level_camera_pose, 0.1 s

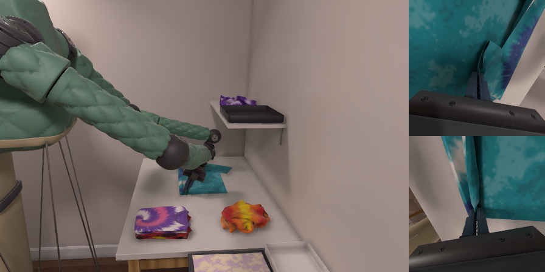R -80 669 1357, -42 91 -5, 90 42 9, 4. L -21 667 1671, -42 91 -4, -90 -42 -9, 3. Base. Camera 1472, 1 27 96, 100 -2 0
R480667589458591495590542509004 L495667668458591496410458491003 B500500500

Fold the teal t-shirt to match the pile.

R479667589458591495590542509006 L494667668458591496410458491000
